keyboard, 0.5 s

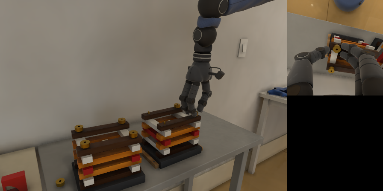R 202 273 702, -1 100 0, -77 -1 -64, 33, tips 0 -28 176, 15 27 178, -15 27 178. Base. Camera 456, 1 31 95, 100 -2 0

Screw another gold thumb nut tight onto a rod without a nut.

> a3 w1 q51
